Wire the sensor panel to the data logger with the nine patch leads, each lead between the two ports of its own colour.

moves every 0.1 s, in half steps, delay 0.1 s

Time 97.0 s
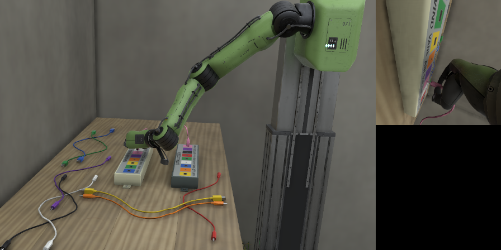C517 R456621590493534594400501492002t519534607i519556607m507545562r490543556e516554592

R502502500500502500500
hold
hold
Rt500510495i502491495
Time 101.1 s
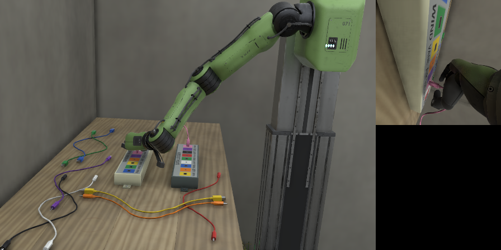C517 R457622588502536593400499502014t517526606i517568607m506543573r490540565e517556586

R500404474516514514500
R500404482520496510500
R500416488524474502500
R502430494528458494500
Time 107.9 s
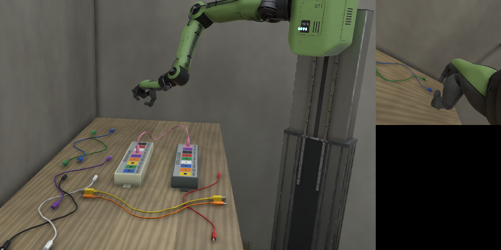C517 R451594645467591527414460530014t517526606i517567608m506543574r490540566e512500660

R494502488 B541501531
B550502538
B557502543
B562502545
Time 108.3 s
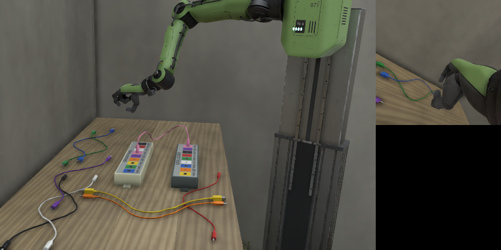C517 R435594611465591523411460521014t517526606i517567608m506543574r490540566e497500637

B565503547
B565503549
R500500496 B563503547
B558502542
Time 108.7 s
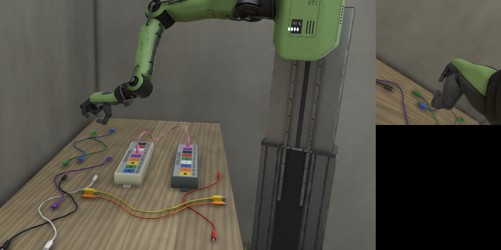C517 R418594561462591518409460508014t517526606i517567608m506543574r490540566e476500596

B551502538
R504496506 B543502532
B533501525
B522501515
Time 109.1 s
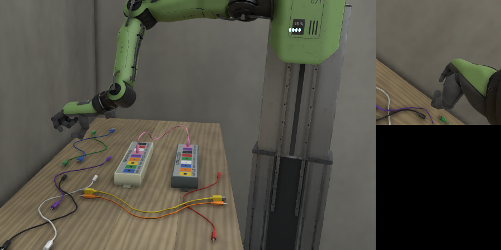C517 R410594521460591514408460497014t517526606i517567608m506543574r490540566e463501560

R502500508 B510500507
hold
hold
hold
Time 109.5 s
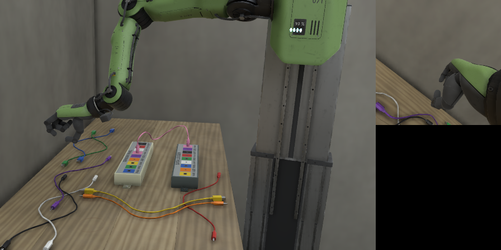C517 R409594514460591513408460496014t517526606i517567608m506543574r490540566e460500551

hold
hold
hold
hold
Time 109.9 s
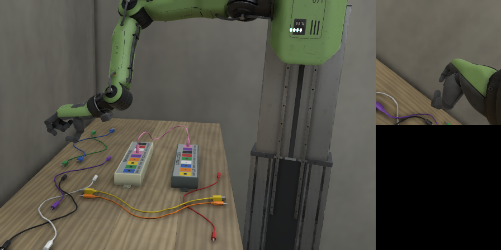C517 R409594514460591513408460496014t517526606i517567608m506543574r490540566e460500551

hold
R502514498492500492500
R502532492484500484500
R502544494480498478500
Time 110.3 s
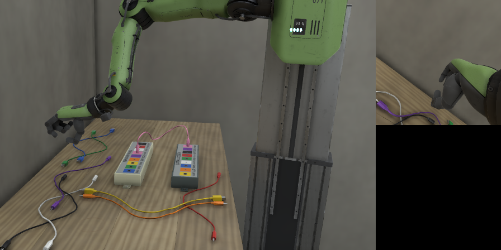C517 R410596514463593509407463497014t517526606i517567608m506543574r490540566e461501551

R502550494478496474500
R502548496476494474500
R504546494474494474500
R502542492472498476500
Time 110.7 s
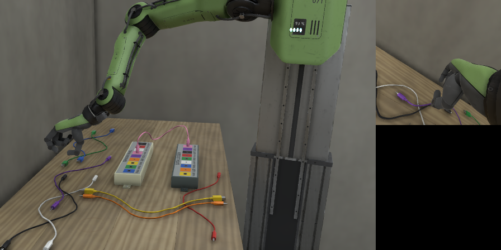C517 R411607512481598492402481499014t517526606i517567608m506543574r490540566e464507557

R502542494470502478500
R502544496468506482500
R502544496468510484500
R502540498474514490500
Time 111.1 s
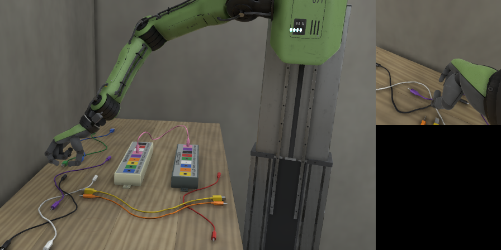C517 R412617510495595470400496504014t517526606i517567608m506543574r490540566e470517562

R500532498484516496500
R500518496492512498500
R500504498
hold
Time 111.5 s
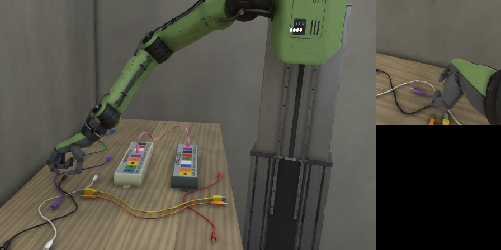C517 R412622510496591459401501513014t517526606i517567608m506543574r490540566e476527563

hold
R498506482502492504500
R496514462500484506500
R494522450498484508500
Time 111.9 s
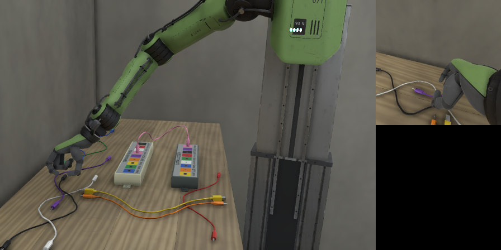C517 R412623507496591460400499509014t517526606i517567608m506543574r490540566e477529562

R494528448498488508500
R494538454496498506500
R494544464496508502500
R496544478496514498500
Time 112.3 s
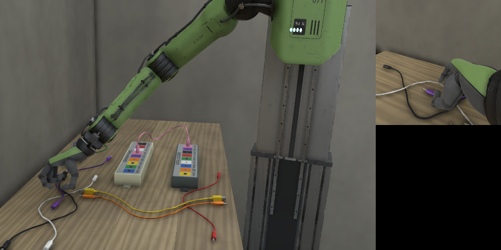C517 R410630497494590457400495504014t517526606i517567608m506543574r490540566e481541555

R498536490498516496500
R500528496500514496500
R500520498500512496500
R500518500
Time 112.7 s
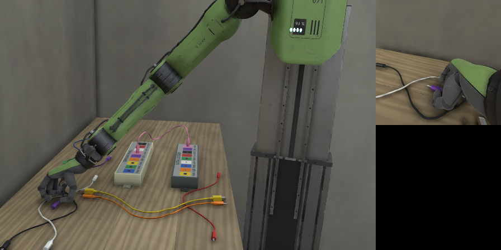C517 R410638495492590457401498515014t517526606i517567608m506543574r490540566e485549545

R500516500
R500514500
R500510500
hold
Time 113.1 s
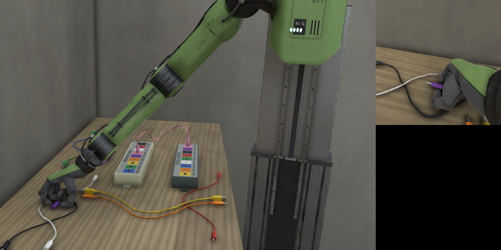C517 R410641495492590457401499516014t517526606i517567608m506543574r490540566e486552541

R500506502
hold
Ri500501500
Rt500503501i501496500
Rt500504501i501495500
R498504500i500495500
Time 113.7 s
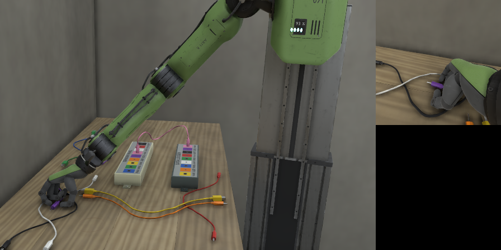C517 R410641495492590457401499516013t518527606i518567608m506543574r490540566e486552541

Rt499503500i500495500
Rt499503500i500495500
Ri500495500
Rt499503500i500495500
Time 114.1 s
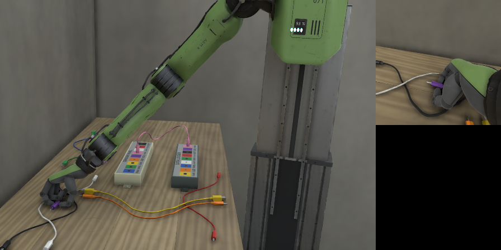C517 R410641495492590457401499516006t518531606i518560608m506543574r490540566e486552541

Rt499503500i500495500
Rt499499500i500499499
Rt500502499i501497498m500500499r500500499
Rt500505498i501495497m500500497r500500497
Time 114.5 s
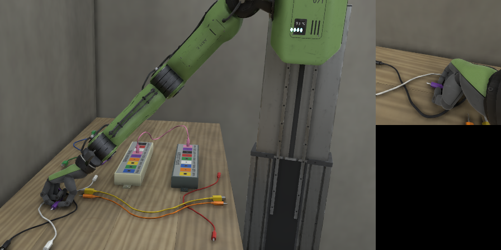C517 R410641495491590457401498516003t518532606i518557608m506543574r490540566e486552541

Rt500507498i501493497
Rm500500497r500500497
Rt500507498i501492497m500500497r500500497
Rt500507497m500500497
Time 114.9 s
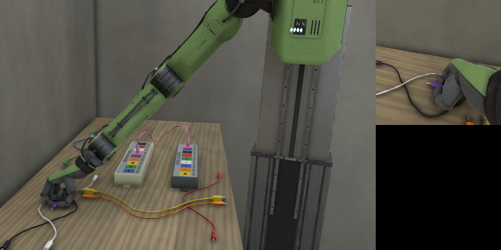C517 R410641495491590457401499516001t518534605i519557607m506543571r490541563e486552541

Rm500500497r500500497
hold
R500502500t501509496i502491495m500500497r500501497
R498494502500496502500t501515492i503485491m500501498
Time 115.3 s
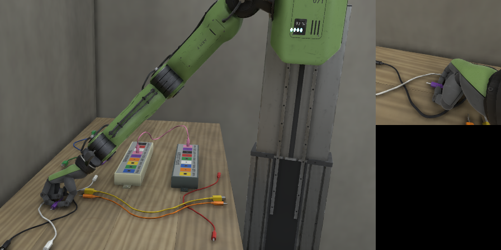C517 R410641495491590457401498516001t518534606i519557608m506543567r490541559e486552541

R496484502500490504500t502518490i504483489m500501498r500501498
R494470500500484506500t501514493i502486492m500501498r500501498
R494462504502482508500t501509496i502491495m500501498
R494454516510480508500t500507497i501492496r500501499
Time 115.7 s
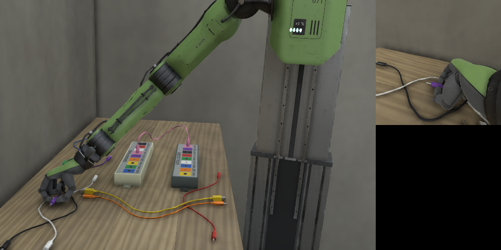C517 R409637495492590457400495508001t518534606i520556608m506544564r490542556e485550544

R494448530520478510500t501508496
R496450546532482512500
R500454556542486512500t501509495i502491494
R504454556544486512500t501508496i502492495
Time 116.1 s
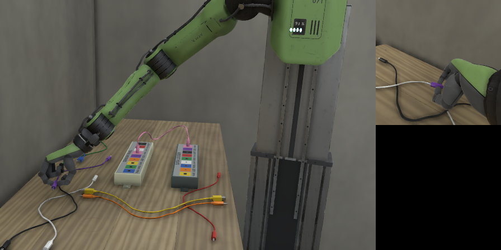C517 R408627503490596473401488492002t518534606i518556608m506545563r490543556e480539555

R510454550546486512500t501510495i502490494
R516454546546486514500t501512494i502488493
R520456542546486514500t501514493i502487492
R524458540546488514500t502515491i503485490
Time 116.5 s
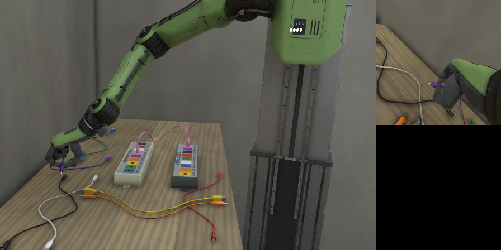C517 R409616515482598506404484477001t518534606i520556608m506545563r490543556e473523562

R530458540544490514500t502517490i502483489
R538460540542492514500t503518489i502483488
R542464542542494514500
R548468546538496512500
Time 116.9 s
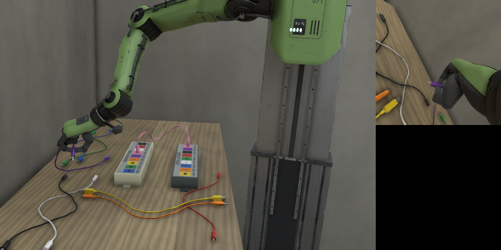C517 R416607525471589535408484464001t518535606i519556607m506545563r490543556e467509560

R556470548536500510500
R566472551534504510500
R574474555530508506500
R576482559524512502500
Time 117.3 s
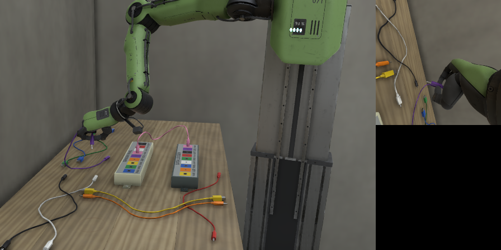C517 R429599536465574557409487461001t519535606i519556607m506545563r490543556e465504559

R574494559516516498500
R560510548508514492500
R542522534502510490500t502516491i503485490
R522518518t501514492i502486492
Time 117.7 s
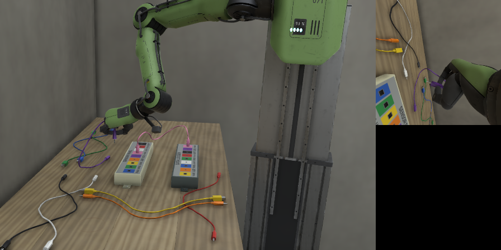C517 R443599548473569567405493468001t519535606i519556607m506545563r490543556e469507566

Rt501509495i502490495m500501499r500501499
R500502500500500498500t501507496i501492496
hold
Rm500499500
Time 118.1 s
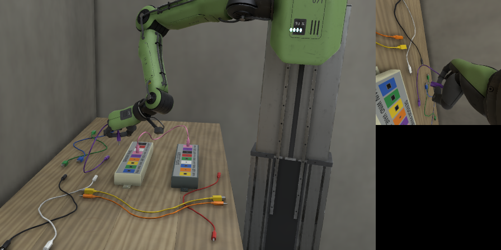C517 R445601549475570567405496470002t519534606i520557608m506546562r490544555e471508568

B500500499
B504500489
B510500472
R500500500 B515499454
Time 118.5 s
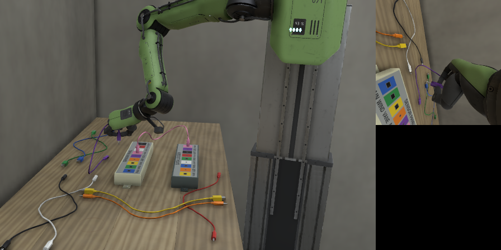C517 R446601551477570568404495472001t519534606i519557608m506545562r490544555e472508569

B518499445
B518499446
B515499457
B509500473
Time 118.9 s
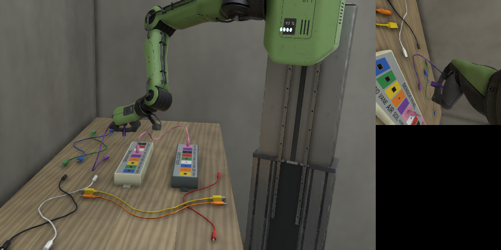C517 R448601566488570571401496487001t519534606i519557608m506545562r490544555e477508579

R502498500
R502498498
hold
hold
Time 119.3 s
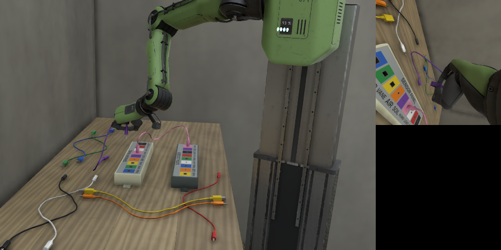C517 R449601568490570571401496490001t519534606i519557608m506545562r490544555e479508582

hold
hold
hold
hold
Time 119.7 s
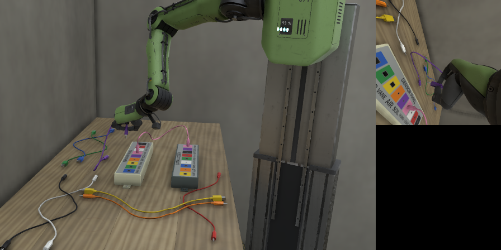C517 R449601568490570571401496490001t519534606i519557608m506545562r490544555e479508582

hold
hold
hold
hold
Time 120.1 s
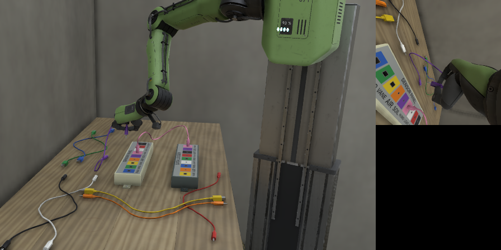C517 R449601568490570571401496490001t519534606i519557608m506545562r490544555e479508582

hold
hold
hold
hold
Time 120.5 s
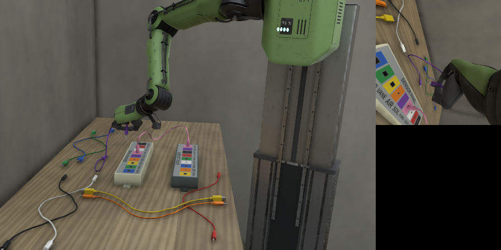C517 R449601568490570571401496490001t519534606i519557608m506545562r490544555e479508582

R514492518510504500500
R530486538522508498500
R546488556532512492500
R559494568536516486500t500507497i502491495r500499501
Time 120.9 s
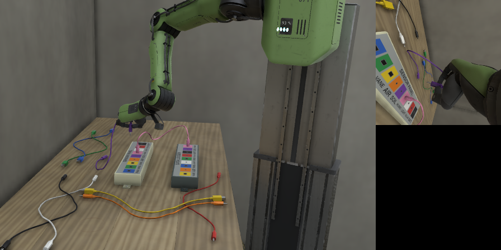C517 R454599574494562578400498494001t519534606i519557608m506545562r490544555e481510584

R567498569536518484500
R571500567534520482500
R575500561534522480500
R578500555532524478500
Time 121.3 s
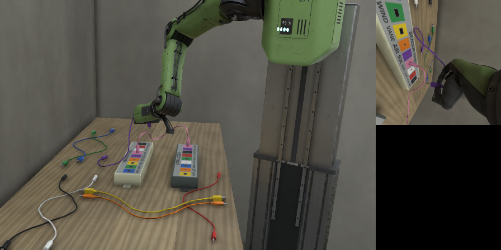C517 R469597590513539591401511509002t519534606i520557608m506545562r490543556e493517590

R582502551530520472500
R584506547524516466500t500509496i500490495
R584516541518516464500
R582528537516518468500
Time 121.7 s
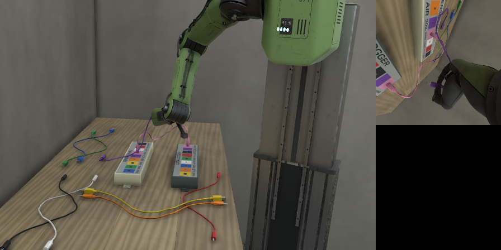C517 R488597601532515594408530526002t518534606i519556608m506545562r490543556e506524593

R560544528512524482500
R536558516510528496500
R516560506504522502500t501511494i502488493
R506554502498514504500t501513493i503487492m500500501
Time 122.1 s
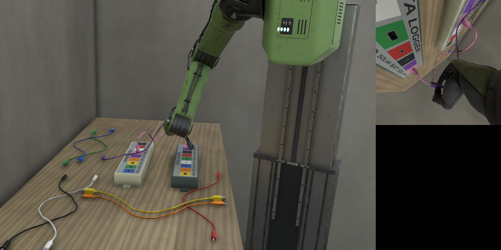C517 R500607606549502587419537545002t518534606i519556608m506545562r490543556e517535591

R502542502496510506500t502515492i501485490
R502532502496506504500i498487491
R500518500496502502500t503512494i502488493m500500499
R500506500t502509495i502491495
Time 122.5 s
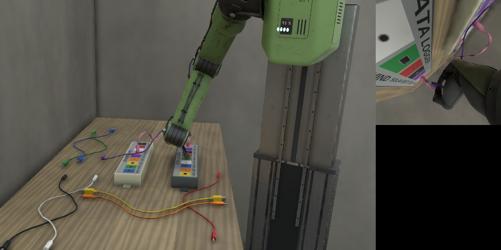C517 R501616606555505583421535550001t517534606i519556608m506545563r490543556e519542586

hold
hold
Rm500500501
hold
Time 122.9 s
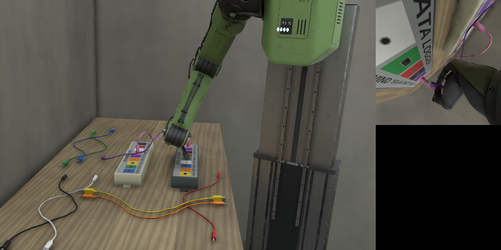C517 R501616606555506584421536549001t518534606i521556608m506545562r490543556e519542586

R500498500
R500490498502498500500
R500478498504496498500
R500468498504494498500
R498460496504492496500
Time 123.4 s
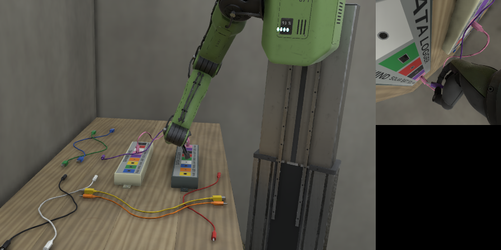C517 R501614606554505584420536549001t518534606i521556608m506545563r490543556e519541587

R496454494500486494500
R490452490496480492500
R474448476492472490500
R454448458488466486500
